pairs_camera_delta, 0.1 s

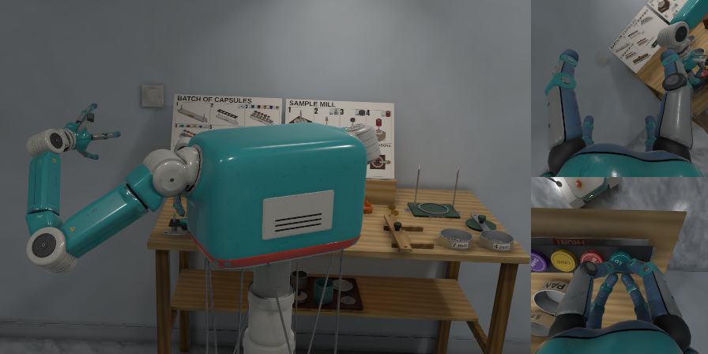R -261 115 2008, -4 95 31, -71 -24 66, 11, tips 0 -13 123, 12 0 123, 0 12 122, -12 0 122. L -486 -128 1744, 32 -22 92, 95 11 -30, 126, tips 0 73 123, 73 0 123, 0 -73 123, -73 0 123. Base. Camera 844, 4 -95 -32

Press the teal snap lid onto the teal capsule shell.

R: position x=+0 y=+0 z=+1 rotation rx=+0.2 ry=+0.0 rz=+0.2 grip=+3 thumb thumb_x=+0 thumb_y=-2 thumb_z=+0 index index_x=+2 index_y=+0 index_z=+0 middle middle_x=+0 middle_y=+1 middle_z=+1 ring ring_x=-1 ring_y=+0 ring_z=+1 | L: position x=+0 y=+0 z=+0 rotation rx=+0.1 ry=+0.0 rz=+0.0
